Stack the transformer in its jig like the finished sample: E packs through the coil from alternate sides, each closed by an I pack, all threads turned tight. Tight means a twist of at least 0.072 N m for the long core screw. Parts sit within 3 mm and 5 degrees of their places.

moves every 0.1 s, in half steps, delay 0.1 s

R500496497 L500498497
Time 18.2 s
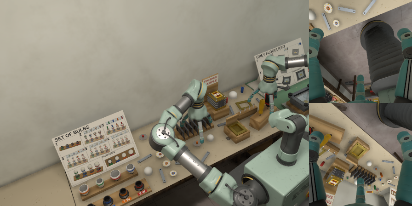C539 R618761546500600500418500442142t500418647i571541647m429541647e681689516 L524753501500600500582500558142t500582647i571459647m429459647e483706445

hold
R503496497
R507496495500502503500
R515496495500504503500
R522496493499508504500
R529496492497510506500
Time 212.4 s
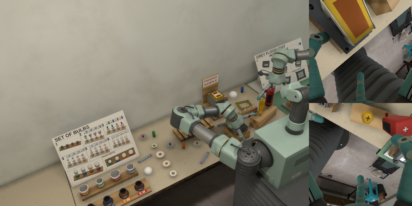C539 R638768572500600499590500544142t500388626i562535646m439535646e707709559 L591809548545587522578450538142t500612626i561465646m438465646e504738505

hold
hold
L494498495i501502501
L488498492i501502500
L487498491
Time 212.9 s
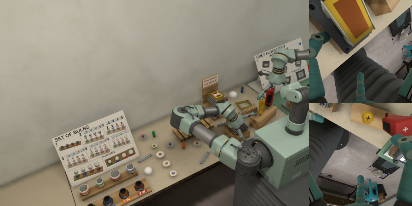C539 R638768572500600499590500544142t500388626i562535646m439535646e707709559 L590808548545587522578450538142t500612626i562466647m438465646e504738505

Li501500499
Li500499499
Li500498500
hold
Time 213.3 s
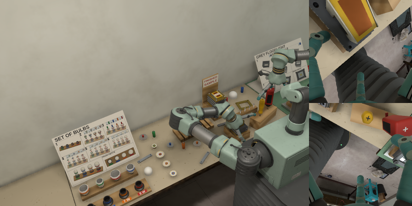C539 R638768572500600499590500544142t500388626i562535646m439535646e707709559 L590808547545587522578450538142t500612626i562465647m438465646e503738504

hold
R500484497 L500488497t500468519i492504500m508504500
R501472499 L499480499t500458520i490505500m511506500
R514458505 L496480496500498500500i490505500m511506500
R533458514 L488484495500496503500t500482504i490505500m511506500
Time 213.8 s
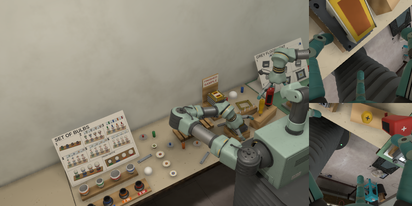C539 R639765572500600500590500544142t500388626i562535646m439535646e708708558 L590807547545587522578450538115t500574646i553469647m448470646e503737504

R567490531 L460492490499486504500t500493501i490506500m511506500
R591526543 L429494486496476507500t500496500i490506500m511506500
R595550544 L389496480493462510500t500495500i490506500m511506500
R579550535 L360496475492452512500t500491500i490506500m510506500e435474417
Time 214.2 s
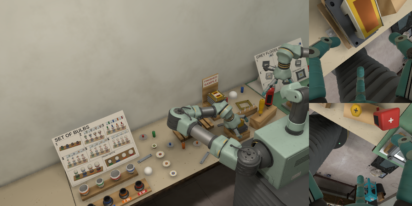C539 R650766578500600499590501544142t500388626i562535646m439535646e716712554 L581806546540588525575453546091t500566647i542476647m460477647e498735499

R549534520 L339496472491446513500t500487500i490506500m510506500
L329498468488442513500t500486500i489506500m510506500
R507506501 L326498468486442512500t500487500i489506500m510506500
L326498468486440512500t500489500i489507500m510506500
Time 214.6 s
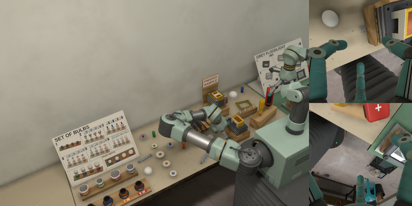C539 R656771581500600499590500544142t500388626i562535646m439535646e720716552 L553806542525592530559461571058t500548647i528484647m473485647e488731483

L326498471485440511500t500488500i493504500m504502500
L326496471483440509500t500488500i495503500m505502500e463482407
L326496471482440508500t500488500i496502500m503502500e471486416
L325496470482440508500t500488500e477488425
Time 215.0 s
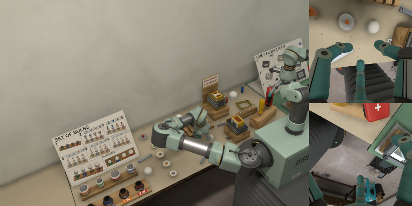C539 R656771581500600499590500544142t500388626i562535646m439535646e721716552 L530806538513595528538469587041t500535647i522487647m478487647e481729468

L326498471482440508500t500488500e481494434
L323498471482440505500t500493497i489506495m511506495e486496444
L325498473482440502500t500497500i500500499m501500500
L325496473482440502500t500498500i502499500
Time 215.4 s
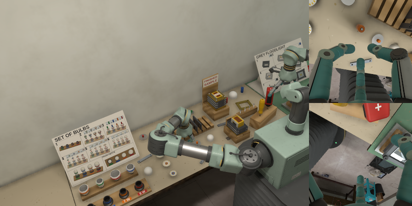C539 R656771581500600499590500544142t500388626i562535646m439535646e721716552 L503806535503598521510479597024t500524645i515491645m485491644e478728458

L326496471480440501500m495497502
L326496471482442499500
L323500471483442498500
L325506473483442498500
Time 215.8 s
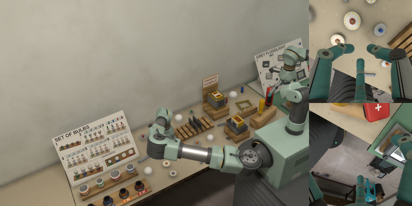C539 R656771581500600500590500544142t500388626i562535646m439535646e721716552 L476806530498599512479488597030t500523646i520488646m480488646e477729455

L327526472484442496500
L337550473484444496500
L364576476487454496500
L397592482490464496500
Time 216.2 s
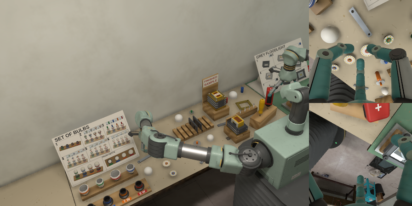C539 R656771581500600500590500544142t500388626i562535646m439535646e721716552 L451812527499600503452497588030t500523646i520488646m480488646e478734462

L437584489
L469566493
L488538495
L498518496
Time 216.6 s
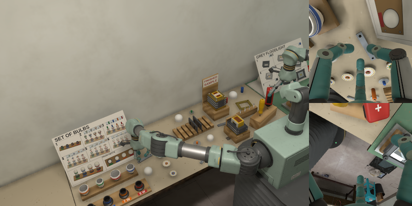C539 R656771581500600500590500544142t500388626i562535646m439535646e721716552 L443824525501600500444501583030t500523646i520488646m480488646e480743469

hold
hold
hold
hold
hold
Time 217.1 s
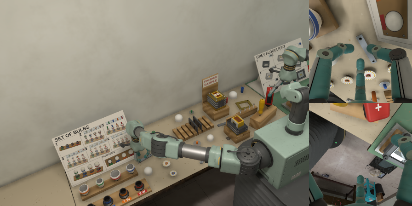C539 R656771581500600500590500544142t500388626i562535646m439535646e721716552 L443825525500600500444500583030t500523646i520488646m480488646e480744469

hold
R504498498 L503496500
hold
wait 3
L503488497
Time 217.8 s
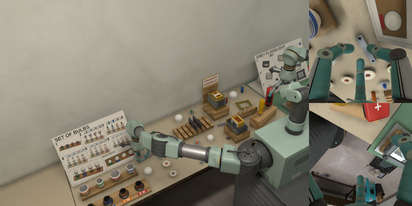C539 R656771581500600499590500544142t500388626i562535646m439535646e721716552 L443825526500600500444500583030t500523646i520488646m480488646e480744469

L503482497500498500500
L503480497500494500500
L504484498500486500500
L504490501500466500500
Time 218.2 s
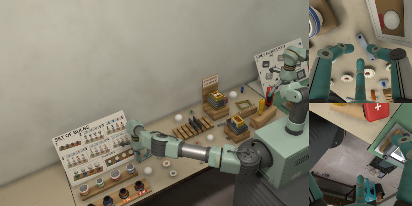C539 R656771581500600500590500544142t500388626i562535646m439535646e721716552 L443823526500600500442500582030t500523646i520488646m480488646e480743469

L507494504500444500500
L510496507500418500500
L512498508500402500500
L513498509500392500500
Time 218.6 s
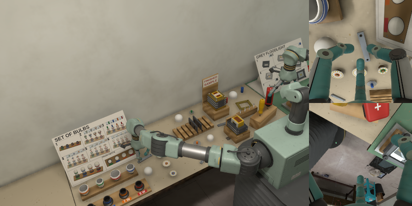C539 R656771581500600500590500544142t500388626i562535646m439535646e721716552 L444822527500600500418500557030t500523646i520488646m480488646e480742469

L513496509500388500500
L515496511500386500500e508498518
L513496509500384500500
L512498511500384500500
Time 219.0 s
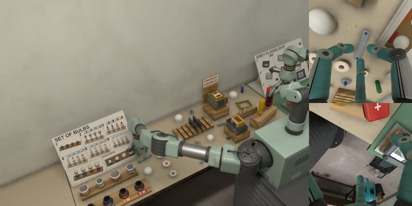C539 R656771581500600500590500544142t500388626i562535646m439535646e721716552 L446822528500600500400500502030t500523646i520488646m480488646e480742470

L512496511500384500500
L512498511500384500500
L512496511500384500500
L513498509500384500500
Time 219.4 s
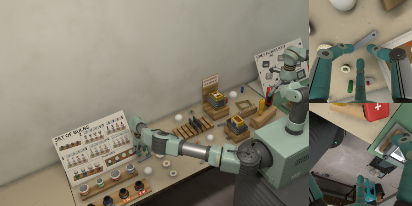C539 R656771581500600500590500544142t500388626i562535646m439535646e721716552 L447822530500600500417500445030t500523646i520488646m480488646e481742472

L513496509500386500500
L513498509500386500500
L513498509500384500500
L512498511500384500500
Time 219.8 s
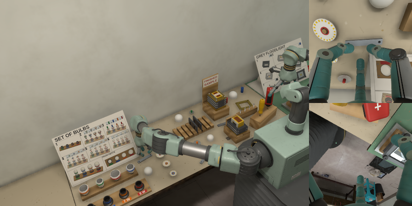C539 R656771581500600500590500544142t500388626i562535646m439535646e721716552 L449822532500600500462500408030t500523646i520488646m480488646e481742472

L512498511500384500500
L512496511500386500500
L513498509500388500500
L512504508500402500500
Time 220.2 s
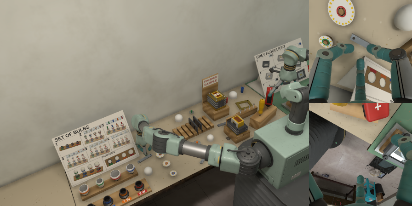C539 R656771581500600500590500544142t500388626i562535646m439535646e721716552 L450822534500600500520500402030t500523646i520488646m480488646e482743474

L510514507500422500500
L506524503500448500500
L504528501500470500500
L503524497
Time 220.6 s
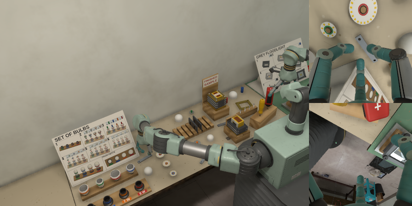C539 R656771581500600500590500544142t500388626i562535646m439535646e721716552 L451825535500600500552500415030t500523646i520488646m480488646e482745475

hold
hold
hold
hold
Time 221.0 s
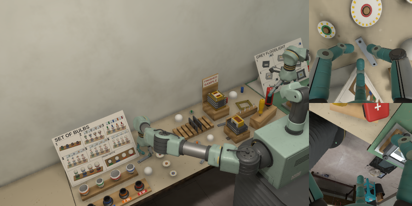C539 R656771581500600500590500544142t500388626i562535646m439535646e721716552 L451827535500600500554500416030t500523646i520488646m480488646e483746475

L503508497
L503520497
L501528499
L501530499
L501522499
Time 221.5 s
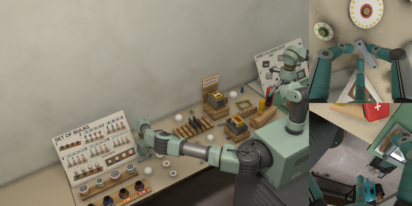C539 R656771581500600500590500544142t500388626i562535646m439535646e721716552 L451831535500600500554500416030t500523646i520488646m480488646e483749476

hold
hold
hold
hold
hold
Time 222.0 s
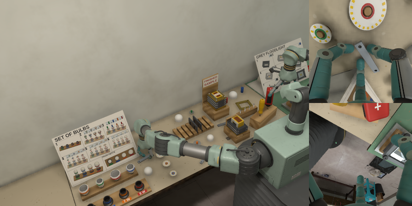C539 R657771581500600500590500544142t500388626i562535646m439535646e721716552 L451833535500600500554500416030t500523646i520488646m480488646e483750476

hold
L501500496
Lm500500501
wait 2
Lt500496500i497502500m504503500
hold
Lt500496500i496502500m504503500
Lt500501500i496502500m504503500
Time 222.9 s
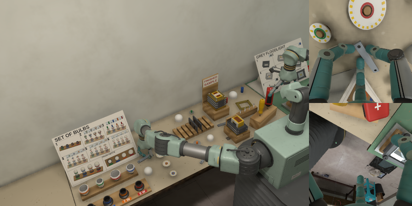C539 R656771581500600500590500544142t500388626i562535646m439535646e721716552 L451833535500600500554500416024t500520646i517490646m483490647e483750476

Lt500501500i496502500m500501500
Li496503500
Li496503500m499500500
Li496503500
Li496503500
Li495504500
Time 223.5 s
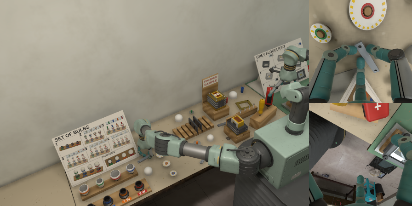C539 R657771581500600500590500544142t500388626i562535646m439535646e721716552 L452832535500600500554500416020t500522647i511492647m483491647e483750476

hold
Li495504499
Lt500493497i492506495m509505496
Lt500480490i478514483m523513485
Lt500470483i468520470m533519473
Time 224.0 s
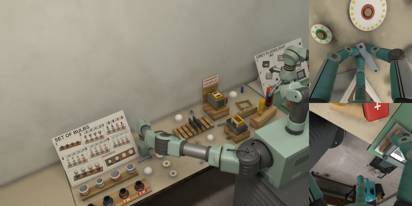C539 R657771581500600500590500544142t500388626i562535646m439535646e721716552 L451833535500600500554500416010t500520646i504494645m491493643e483750476

Lt500469481i470521468m529518473
Li471521469m527518475
Lt500477486i472519471m526517477
Lt500477485i472520470m526517476
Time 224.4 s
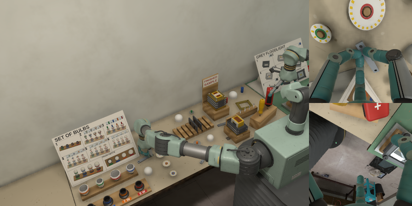C539 R657771581500600500590500544142t500388626i562535646m439535646e721716552 L451832535500600500554500416003t500514643i502495643m493494642e483750476

hold
hold
L500492497
L500476497
L500446497
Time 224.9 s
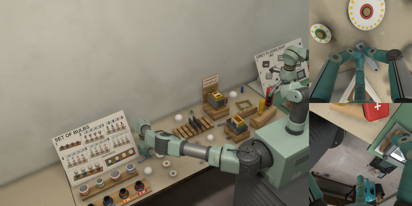C539 R656771581500600499590500544142t500388626i562535646m439535646e721716552 L451832535500600499554499416003t500514644i502495643m493495642e483749476

Re497500503 L504412498e495444490
R503496497 L520386499501504501500t500475484i472519471e492426482
L541370502500512500500e496414478
L580366508500524500500e497410476
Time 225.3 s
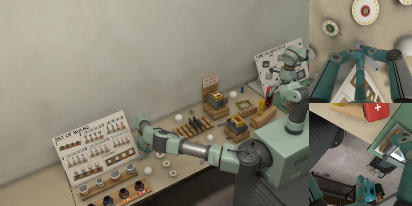C539 R656771581500600500590500544142t500388626i562535646m439535646e721716552 L453818535500600500553500415003t500515644i502496643m493495642e481739473

L617366515500536500500
L648376519500546500500t500475483
L667390519500552500500
L675418519499554499500
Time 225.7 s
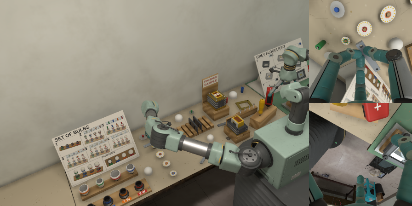C539 R656771581500600499590500544142t500388626i562535646m439535646e721716552 L472799538500600501534501406003t500515644i502496643m493496642e482726469

L679446520499556499500e518470530
L679472520499556499500e516506545
L678486522500556500500e517528556
L678494522500556500500e522540568
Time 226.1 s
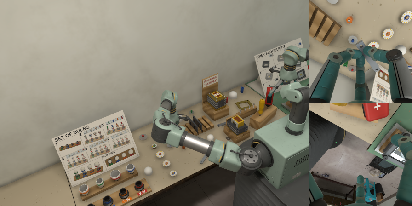C539 R657771581500600499590500544142t500388626i562535646m439535646e721716552 L499793542500600500506500400003t500515644i502496643m493495642e484723473

L678496522500556500500e530536579
L678496522500556500500e542526590
L678496522500556500500
L678498522500556497500
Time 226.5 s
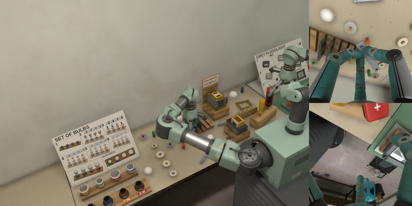C539 R657771581500600499590500544142t500388626i562535646m439535646e721716552 L529793546499600500473500404003t500515644i502496643m493495642e489727485

L678498522500556497500
L679498520500556497500
L678496522500556500500
L678498519500556500500
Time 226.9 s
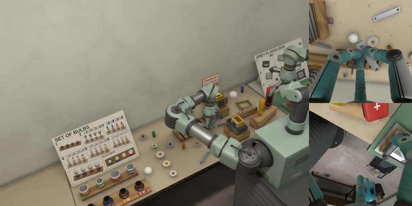C539 R657771581500600499590500544142t500388626i562535646m439535646e721716552 L552793549500600500450500414003t500515644i502496643m493495642e501727501

L676498520500556500500
L678498519501556499500
L676498520501556499500
L675496519501554499500
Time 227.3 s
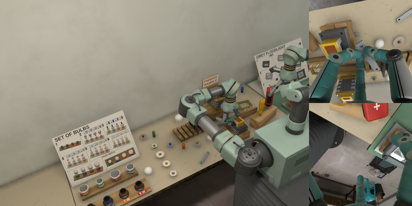C539 R657771581500600499590500544142t500388626i562535646m439535646e721716552 L579793553499600500427499432003t500515644i502496643m493495642e520727516

L665498518501552499500
L638502515501544499500
L607512511501534499500
L565532506
